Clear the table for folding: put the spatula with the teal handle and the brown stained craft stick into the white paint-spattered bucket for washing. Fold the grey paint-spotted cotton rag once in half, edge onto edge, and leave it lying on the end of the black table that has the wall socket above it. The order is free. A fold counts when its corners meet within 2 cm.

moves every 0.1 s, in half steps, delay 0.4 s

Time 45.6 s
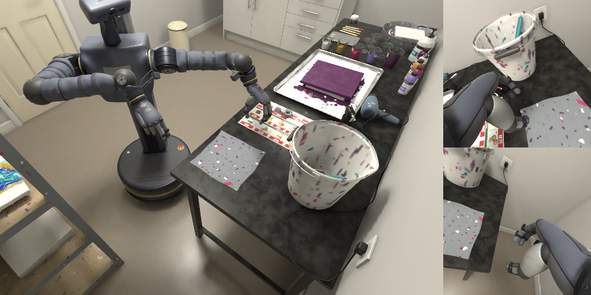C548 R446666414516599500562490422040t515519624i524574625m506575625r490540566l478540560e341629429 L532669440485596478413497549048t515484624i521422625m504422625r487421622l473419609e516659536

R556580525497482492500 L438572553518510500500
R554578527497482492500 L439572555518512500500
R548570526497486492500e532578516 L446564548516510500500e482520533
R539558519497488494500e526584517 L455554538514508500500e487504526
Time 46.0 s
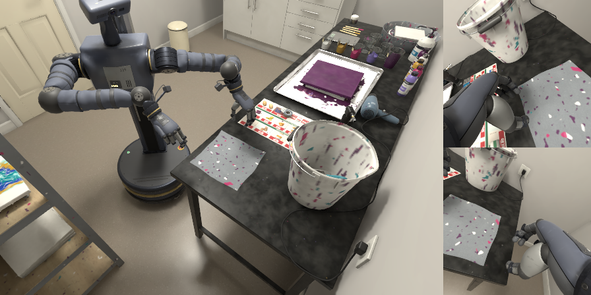C548 R458684420521598501571485431040t515519624i524575625m506575625r490540566l478540560e349640429 L519685452485599493416492554048t515484624i521422625m504422625r487421622l473419609e512668544

R526540511499492496500e518556514 L471536524510506501500e495488521
R511516505 L487516510e499488510
R502504502 L496502503
hold
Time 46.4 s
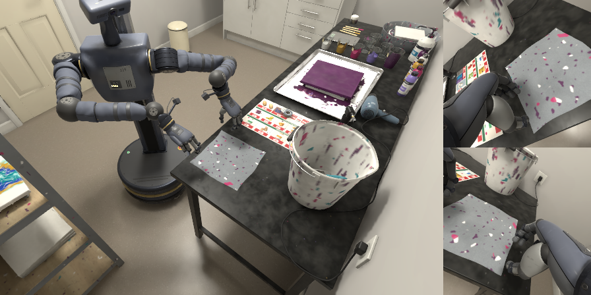C548 R470700426526597502579480442040t515519624i524575625m506575625r490540566l478540560e357654432 L506701464486599506420485559048t515484624i521422625m504422625r487421622l473419609e508673552

hold
R500508498508502497500 L502512500496502497500t500496500i500502500m500501500r500504500l500504500
R501520496518506496500 L502526500491506493500t501483497i500509499m500505499
R501530494523508493500 L502534500491510493500t500495500i500502500m500502500
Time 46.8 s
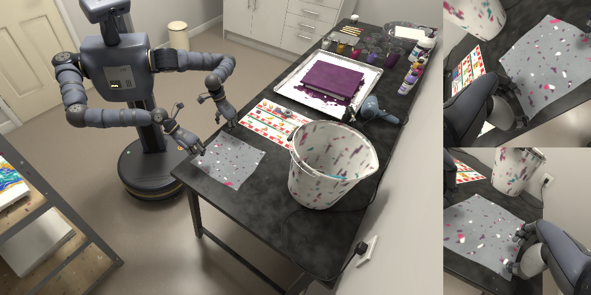C548 R474706428528596502580478444040t515519624i524575625m506575625r490540566l478540560e360661434 L502705468486598511422482560048t515484624i521422625m504422625r487421622l473419609e507672554

R503536496527508492500 L502538500491512495500t501483497i500510499m500506499
R503538494529510492500 L502540500489512495500t499507501i500498500m500501500e474522532
R503536496527510492500 L502536500489510495500
R502532498521506493500 L500528500493506495500
